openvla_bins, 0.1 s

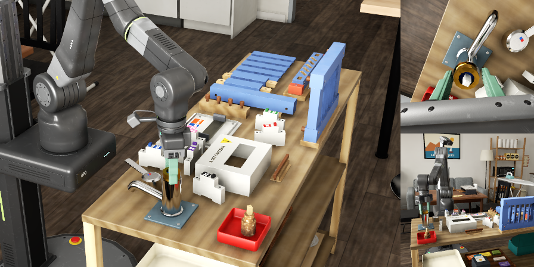R -69 93 1538, -2 88 47, -18 -47 87, 51. Base. Camera 1773, 2 -88 -47

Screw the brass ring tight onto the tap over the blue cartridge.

128 128 128 129 92 110 118 128 128 128
